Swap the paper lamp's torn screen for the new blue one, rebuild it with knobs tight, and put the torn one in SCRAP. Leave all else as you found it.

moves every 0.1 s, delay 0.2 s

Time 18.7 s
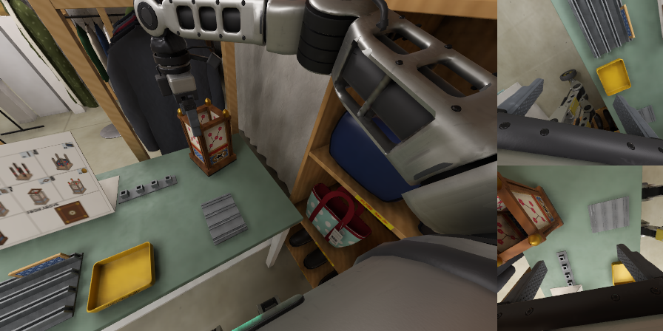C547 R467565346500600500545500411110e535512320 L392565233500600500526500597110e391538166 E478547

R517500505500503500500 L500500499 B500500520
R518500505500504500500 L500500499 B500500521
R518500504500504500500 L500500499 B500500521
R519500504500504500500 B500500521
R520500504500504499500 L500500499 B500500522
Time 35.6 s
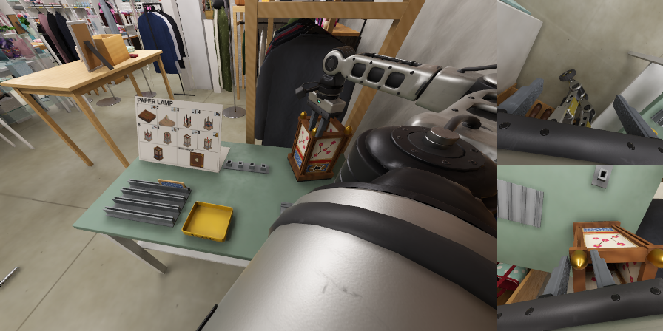C545 R563585371500600500490500600033e602533310 L401566184500600500480500598110e429537122 E450545

R500500500500557500500
R500500500500557500500e500502502
R500500500500556500500
R500500500500556500500
R500500499500557500500
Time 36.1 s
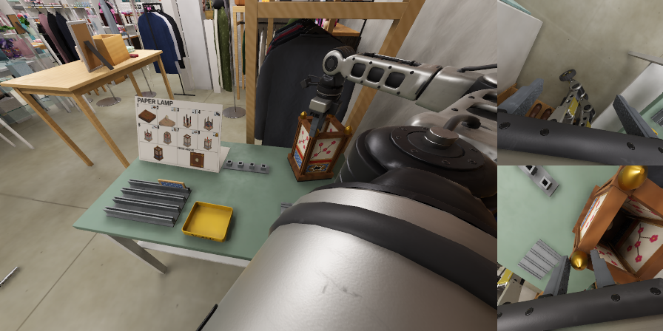C545 R563585371501600500581499558033e602533310 L401566184500600500480500598110e429537122 E450545

R500500500500557501500e501502500
R500500500500556501500
R500500500500556500500
R500500500500557500500
R500500500500553500500e501502500
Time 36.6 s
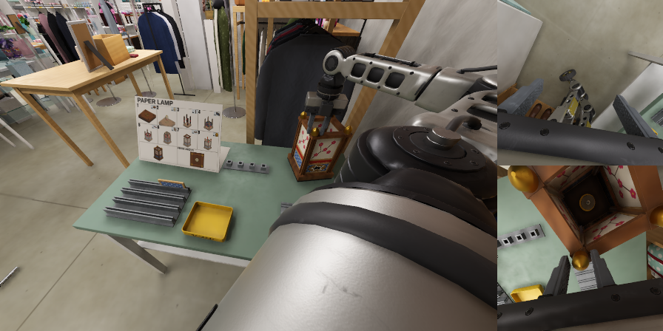C545 R563585371500600500591500459033e602532310 L401566184500600500480500598110e429537122 E450545

R500500500500533500500
R500500500500512500500
hold
R500500500500500500467
hold
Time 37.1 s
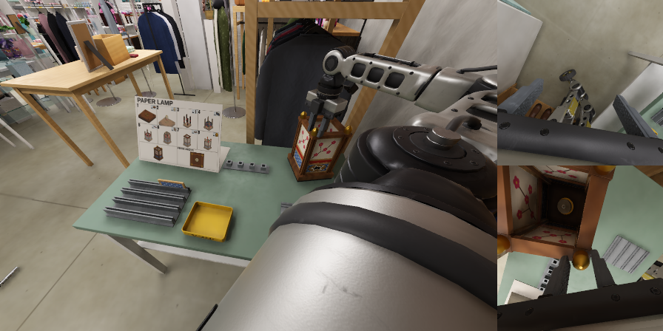C545 R563585371500600500551500414033e602533310 L401566184500600500480500598110e429537122 E450545

hold
hold
R500500500500496500500
R500500500500477500500
R500500500500456500500
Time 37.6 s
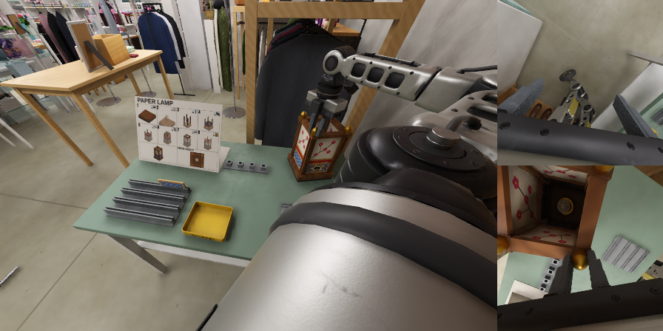C545 R563585371500600500551500414023e602533310 L401566184500600500480500598110e429537122 E450545

R500500500500445500500
R500500500500443500500e501502500
R500500500500444500500
R500500501500444500500
R500500501500443500500e500501501
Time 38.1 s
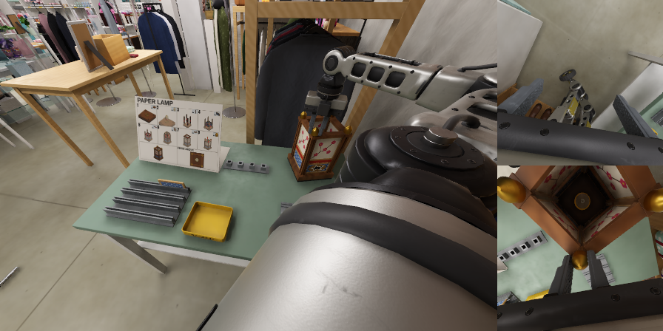C545 R563585371500600500598500482023e602533310 L401566184500600500480500598110e429537122 E450545

R500500500501443500500
R500500500501443500500
R500500500501444499500
R500500501500444499500e500502502
R501500501500443499500
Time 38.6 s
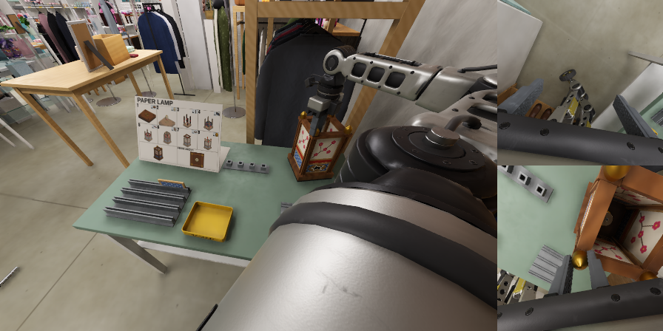C545 R563585371500600500565501576023e602532310 L401566184500600500480500598110e429537122 E450545

R501500501501443500500
R500500501501443500500
R500500501501443500500e501502500
R500500501501444500500
R500500501501444500500
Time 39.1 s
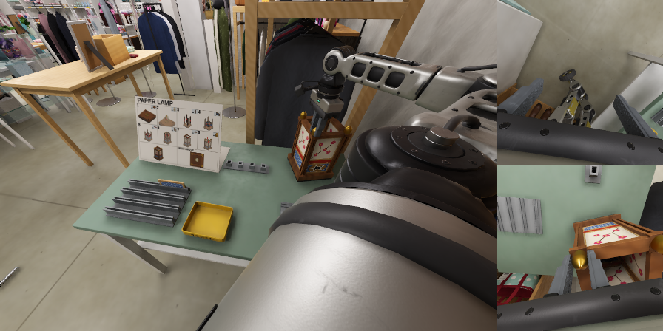C545 R563585371500600500466501594023e602532310 L401566184500600500480500598110e429537122 E450545

R500500501501443500500
R500500501500443500500e501502500
R500500500500444500500
R500500500500444500500
R499500500500447500515
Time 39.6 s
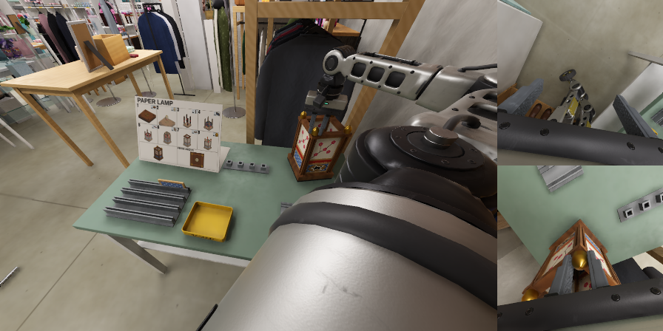C545 R563585371500600500402500518023e602533310 L401566184500600500480500598110e429537122 E450545

R500500500500466500510e501502500
R500500500
hold
R500500500500500500500
hold
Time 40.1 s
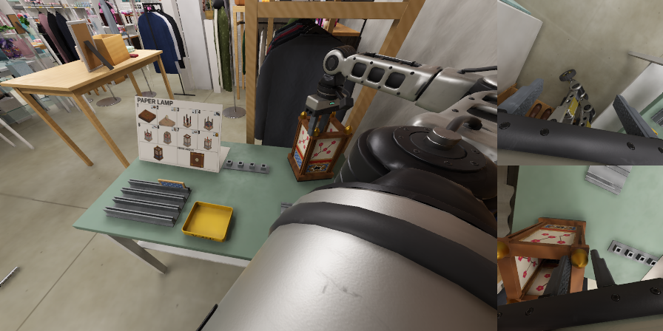C545 R563585371500600500409500458033e602533310 L401566184500600500480500598110e429537122 E450545

hold
R500500500500524500500
R500500500500547500500
R500500500500556500500e500500501
R500500500500556500500
R500500500500556500500
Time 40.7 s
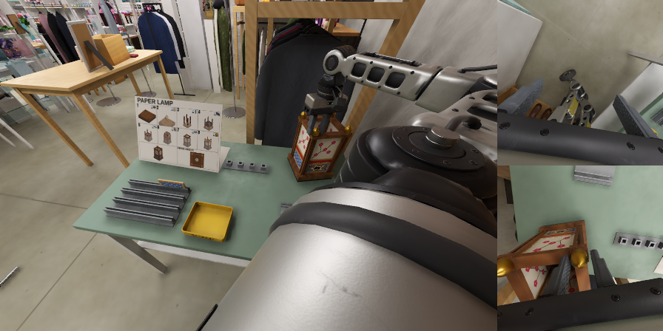C545 R563585371500600500400500501033e602532310 L401566184500600500480500598110e429537122 E450545

R500500500500556500500e501502501
R500500500500557500500
R500500500500557500500
R500500500500556500500
R500500500500556500500e501502501
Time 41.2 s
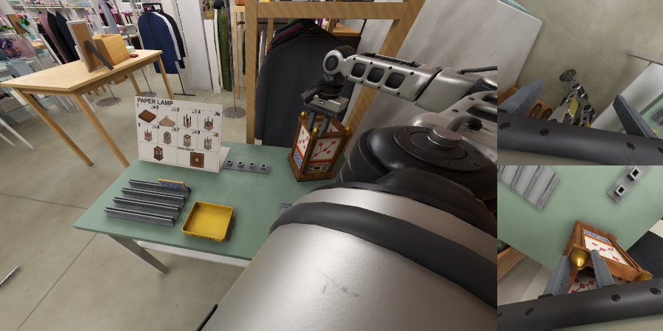C545 R563585371500600500451500587033e602532310 L401566184500600500480500598110e429537122 E450545

R500500500500557500500
R500500500500557500500
R500500500500556500500
R500500500500556500500e501502500
R500500500500557500500
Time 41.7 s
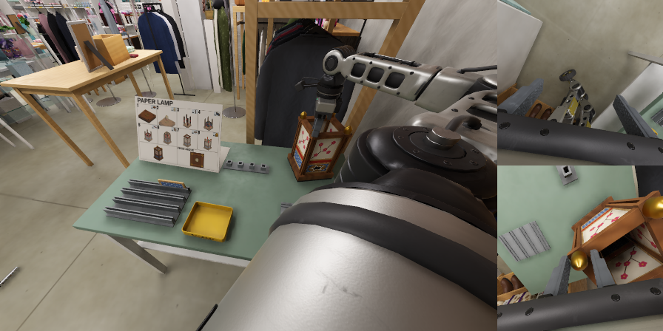C545 R563585371501600500550500586033e602532310 L401566184500600500480500598110e429537122 E450545

R500500500500557500500
R500500500500556501500
R500500500500556501500e501502500
R500500500500557500500
R500500500500557500500
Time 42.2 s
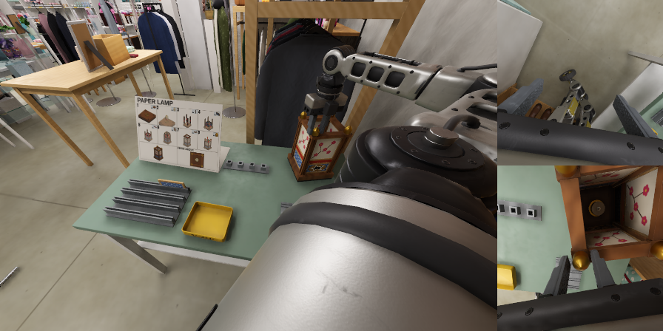C545 R563585371500600500600500500033e602532310 L401566184500600500480500598110e429537122 E450545

R500500500500556500500e501501500
R500500500500553500500
R500500500500533500500
R500500500500512500500
hold
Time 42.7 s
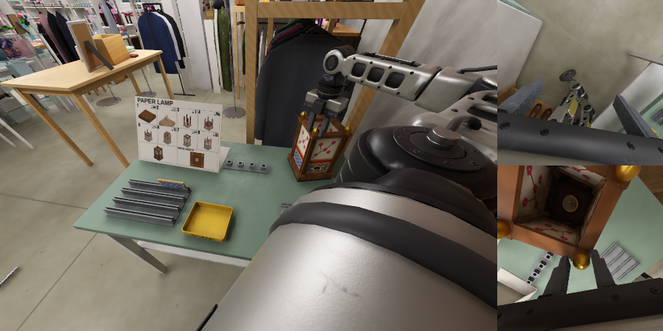C545 R563585371500600500555500416033e602532310 L401566184500600500480500598110e429537122 E450545

R500500500500500500467
hold
hold
hold
R500500500500496500500
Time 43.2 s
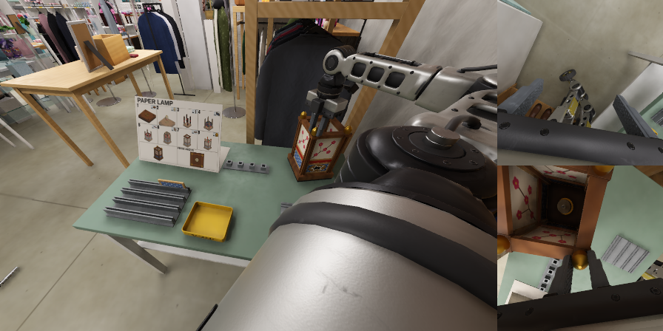C545 R563585371500600500551500414024e602532310 L401566184500600500480500598110e429537122 E450545

R500500500500477500500
R500500500500456500500
R500500500500445500500e501502500
R500500500500444500500
R500500500500444500500
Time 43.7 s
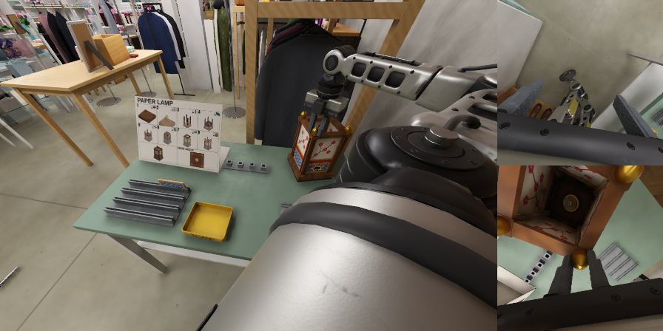C545 R563585371500600500583500444024e602532310 L401566184500600500480500598110e429537122 E450545

R500500500500443500500
R500500501500443500500e500502501
R500500501501443500500
R500500501501444500500
R500500500501444499500
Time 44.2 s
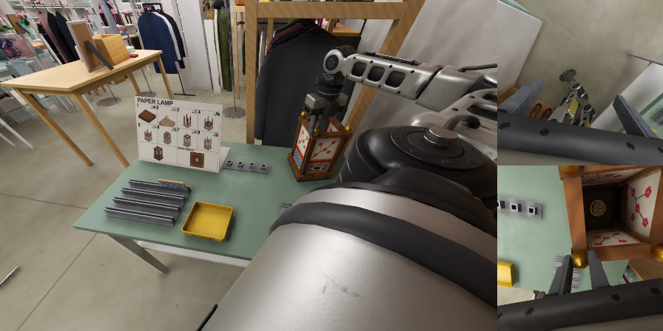C545 R563585371500600499590501543024e602532310 L401566184500600500480500598110e429537122 E450545

R500500500501443499500e501502501
R500500501501443500500
R500500501501443500500
R500500501501444500500
R500500501501444500500e501502500
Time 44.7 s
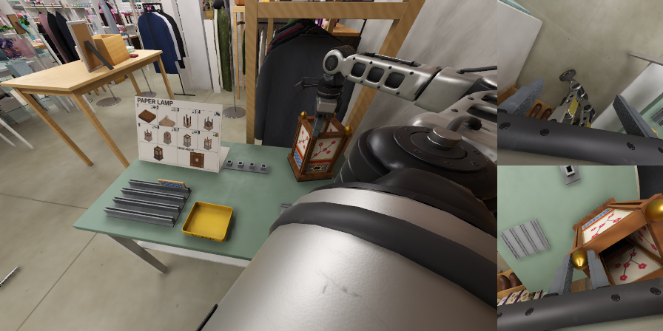C545 R563585371500600499508501600024e602532310 L401566184500600500480500598110e429537122 E450545

R500500501501443500500
R500500501501443500500
R500500501501443500500e502501499
R500500501501443500500
R500500501500444500500
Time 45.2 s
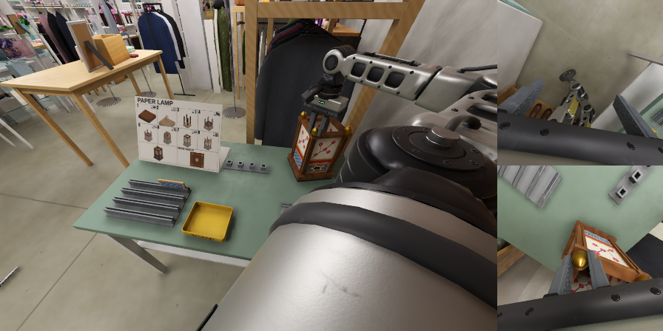C545 R563585371500600500417500556024e602533310 L401566184500600500480500598110e429537122 E450545

R500500501500444500500
R500500500500447500514e501502500
R500500500500466500509
hold
hold
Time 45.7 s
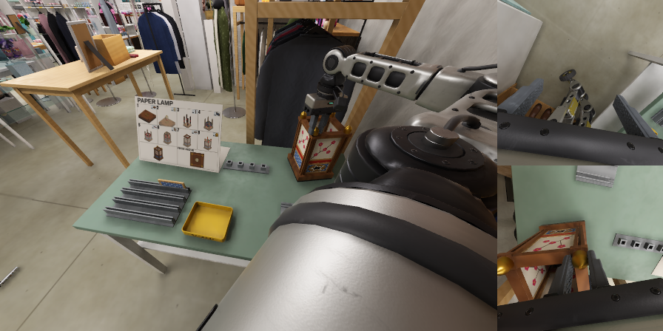C545 R563585371500600500407500462038e602533310 L401566184500600500480500598110e429537122 E450545

hold
hold
R500500500500523500500
R500500500500546500500
R500500500500556500500e501501500
R500501500500557500500
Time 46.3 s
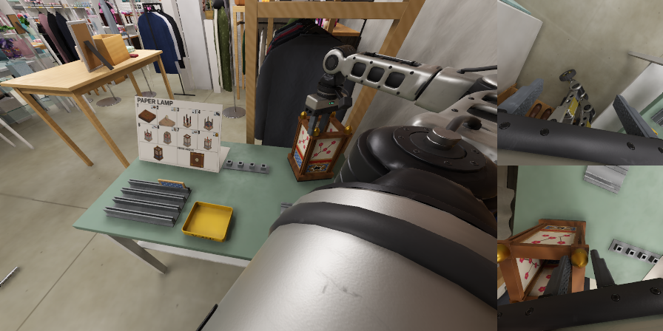C545 R563585371500600500402500480033e602532310 L401566184500600500480500598110e429537122 E450545

R500500500500557500500
R500500500500556500500e500500501
R500500500500556500500
R500500500500557500500
R500500500500557500500e501502501
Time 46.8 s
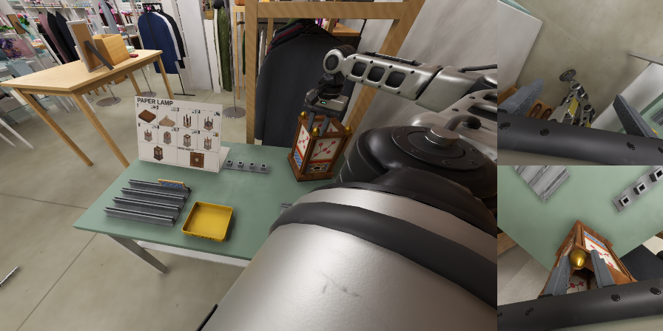C545 R563585371500600500433500574033e602532310 L401566184500600500480500598110e429537122 E450545

R500500500500556500500
R500500500500556500500
R500500500500557500500
R500500500500557500500e501502501
R500500500499556500500
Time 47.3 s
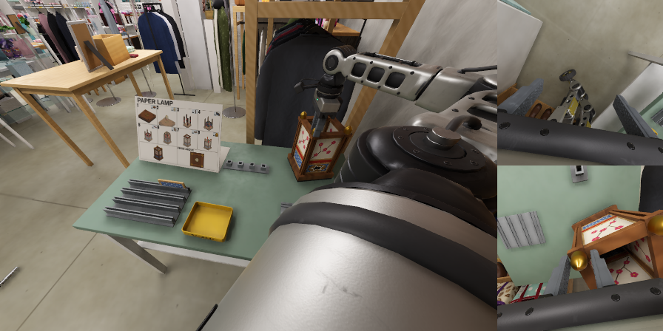C545 R563585371500600500531500595033e602532310 L401566184500600500480500598110e429537122 E450545

R500500500500556500500
R500500500500557500500
R500500500500557500500e501502501
R500500500500556500500
R500500500500556500500
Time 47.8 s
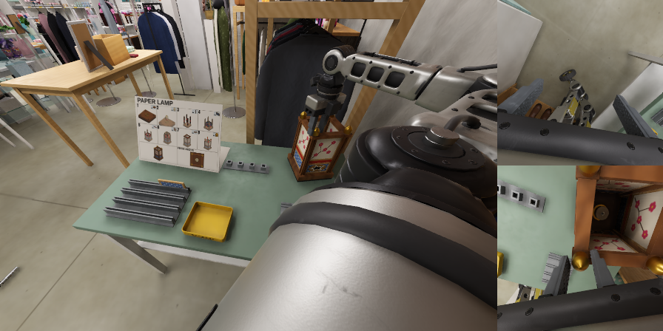C545 R563585371500600500600500510033e602533310 L401566184500600500480500598110e429537122 E450545

R500500499500557500500
R500500500500557500500e501502500
R500500500500556500500
R500500500500556500500
R500500500500557500500
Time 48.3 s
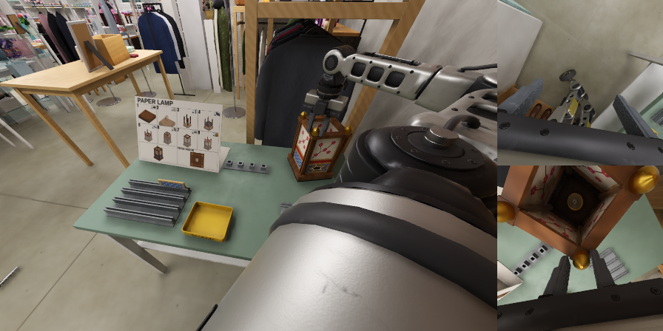C545 R563585371500600499566499425033e602533310 L401566184500600500480500598110e429537122 E450545

R500500500501557500500e502502499
R500500500501553500500
R500500500500533500500
hold
R500500500500502500500
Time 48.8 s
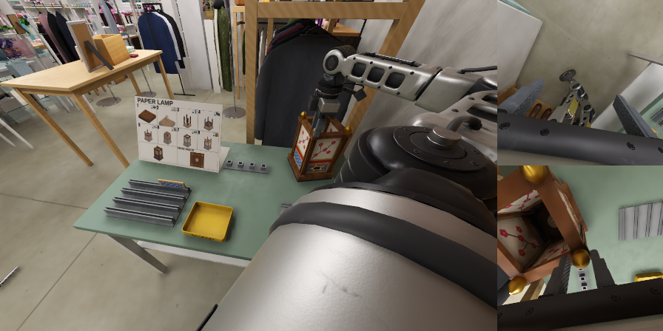C545 R563585371500600500474500403033e602533310 L401566184500600500480500598110e429537122 E450545

R500500500500500500467
hold
hold
hold
hold
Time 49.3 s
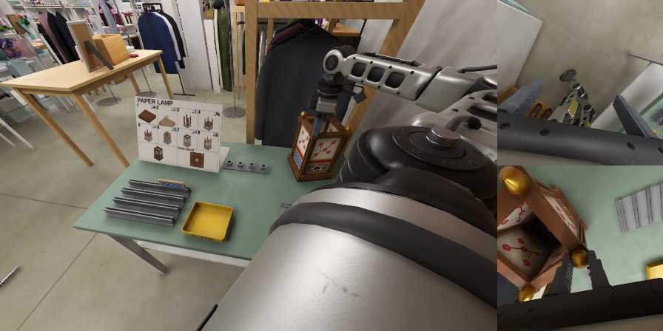C545 R563585371500600500470500405024e602532310 L401566184500600500480500598110e429537122 E450545

hold
R500500500500477500500
R500500500500453500500
R500500500500444500500e501502500
R500500501500444500500
R500500501500444500500
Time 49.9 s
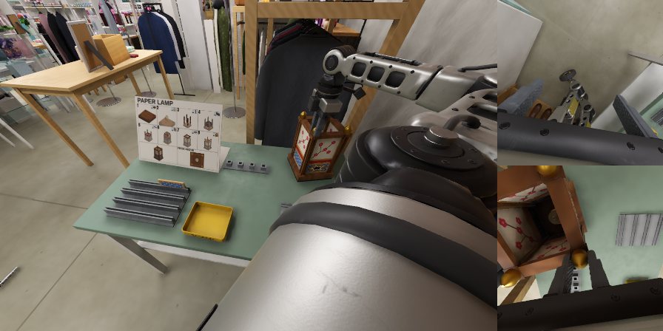C545 R563585371500600500524500403024e602532310 L401566184500600500480500598110e429537122 E450545

R500500501500443500500
R500500501500443500500e501502500
R500500501501444500500
R500500501501444500500
R500500501500443500500
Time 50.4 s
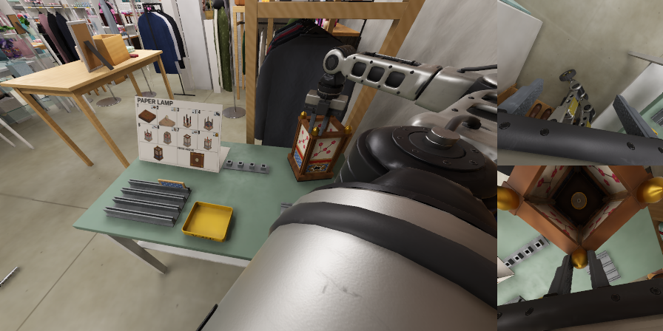C545 R563585371500600499598500482024e602533310 L401566184500600500480500598110e429537122 E450545

R500500501500443500500e500502502
R499500501501443500500
R499500501501443500500
R500500501501443500500
R500500501501444500500e500501501
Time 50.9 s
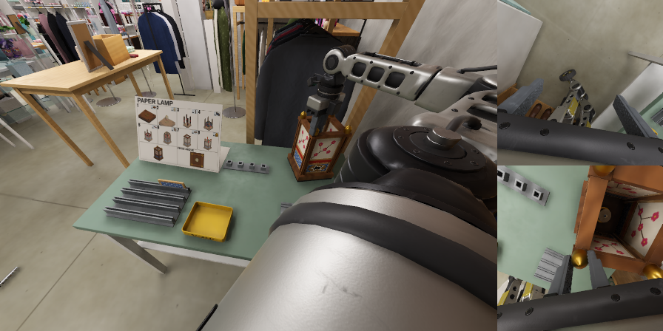C545 R563585371500600499572500569024e602532310 L401566184500600500480500598110e429537122 E450545

R500500501501444500500
R500500501501443499500
R499500500501443500500e501502500
R499500500501443500500
R500500500501444500500
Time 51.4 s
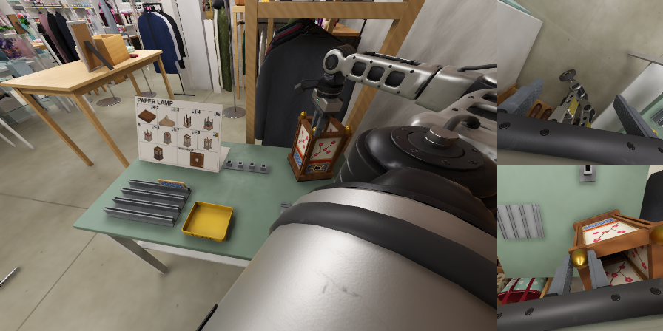C545 R563585371500600499476501597024e602532310 L401566184500600500480500598110e429537122 E450545

R500500500501444500500
R500500500501443500500e502502499
R499500500500443500500
R500500500500444500500
R500500500500444500500
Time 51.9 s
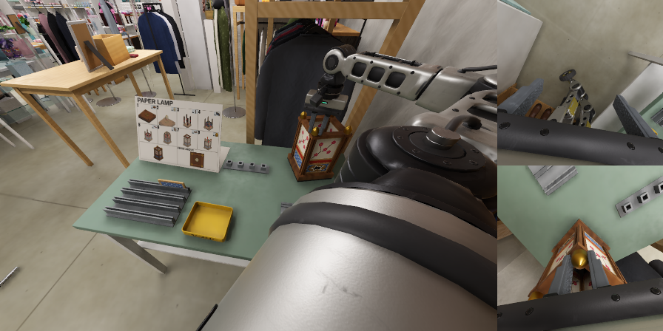C545 R563585371500600500404500528024e602533310 L401566184500600500480500598110e429537122 E450545

R500500500500447500500e500501501
R500498500500466500500
R500497500
R500497500
hold
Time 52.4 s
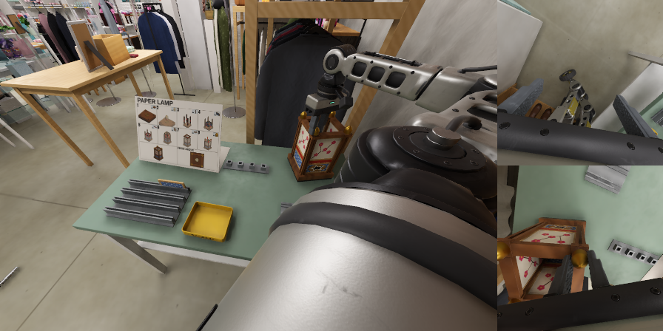C545 R563584371500600501409500458024e602533310 L401566184500600500480500598110e429537122 E450545

hold
hold
R500483500
R497468497500502500500
R482474485500511500500
R467493472499520500500e500503502
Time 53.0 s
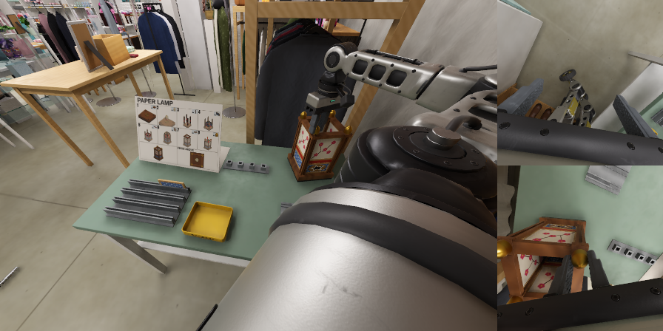C545 R563579371500600501409500459024e602532310 L401566184500600500480500598110e429537122 E450545

R460515467499526500500e500503501
R460532467500529500500e499501503
R463543468500530500500
R465547471500530501500
R467549472499530501500
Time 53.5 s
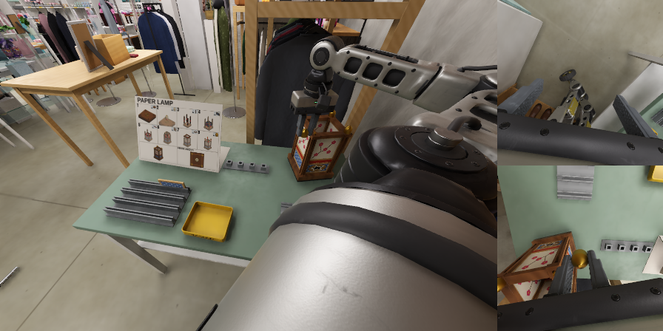C545 R545584356501600501400501499024e601532312 L401566184500600500480500598110e429537122 E450545

R467550472499530501500
R467549472500530501500
R467549473500530501500
R468549473500530500500
R468548472500530500500
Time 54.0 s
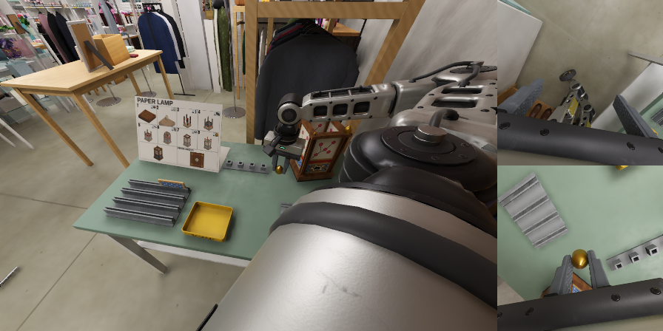C545 R527610341500600500415500552024e591533324 L401566184500600500480500598110e429537122 E450545

R469547473500529500500
R471544475500527500500e455520526
R479537482500519501500e463515518
R488528490500511501500e476511510
R496522497500505500500
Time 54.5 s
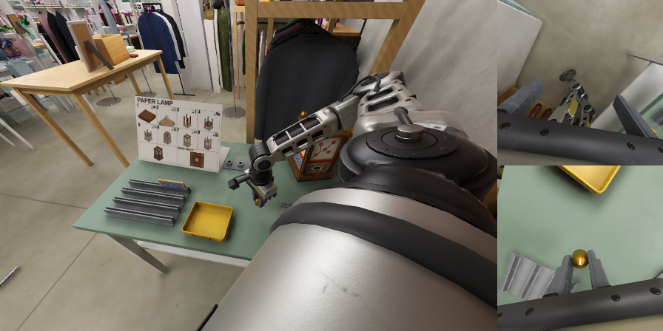C545 R511636327501600500451500587024e569542339 L401566184500600500480500598110e429537122 E450545

R499519500500502500500
R500512500
hold
hold
hold
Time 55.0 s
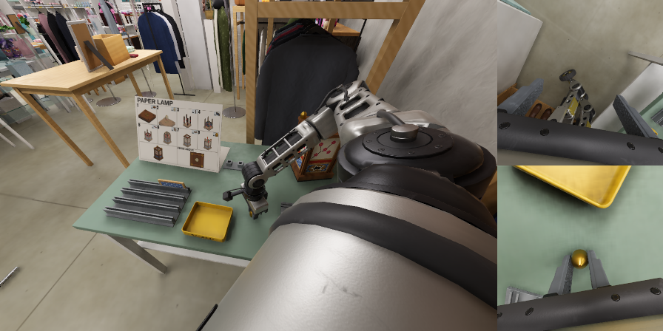C545 R509645326500600500457500590024e564546340 L401566184500600500480500598110e429537122 E450545

R500501500500500500518
hold
hold
hold
R500490500
R500474500
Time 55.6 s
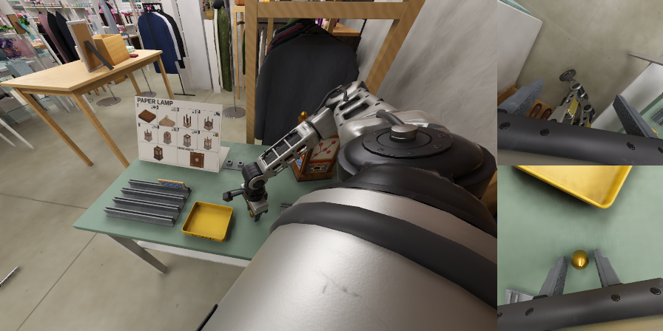C545 R509645326500600500457500590042e564546340 L401566184500600500480500598110e429537122 E450545

R504462503500508500500
R513459507500521500500
R521460512500536500500
R527462516500548499500
R531464518499554499500
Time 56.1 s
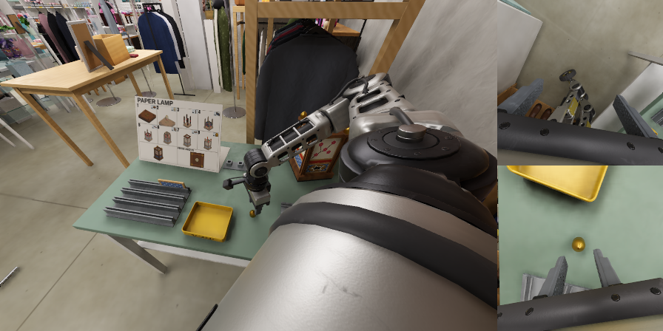C545 R512629328500600500476499597042e577538335 L401566184500600500480500598110e429537122 E450545

R532465518499556500500
R532465519500556500500e535491467
R532465519500556500500e532495466
R532464518500556500500e526500467
R532464518500556499500
